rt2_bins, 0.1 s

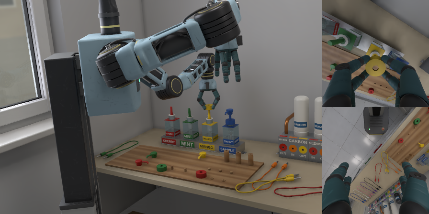R 411 -17 1257, 0 0 -100, 0 100 0, 112, tips 19 -66 131, 19 66 131, -19 66 131, -19 -66 131. L 453 559 1014, 0 0 -100, 97 -23 0, 23, tips 19 20 130, 19 -19 131, -19 -19 130, -19 20 130. Base. Camera 112 -1282 1482, 6 97 -24, 99 -8 -8

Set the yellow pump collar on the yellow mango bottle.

0 128 128 128 128 128 128 0 128 128 128 128 128 128 128 128 128 128 128 128 128 128 124 128 128 128 236 128 128 128 128 128 128 128 128 128 128 128 128 128 128 128
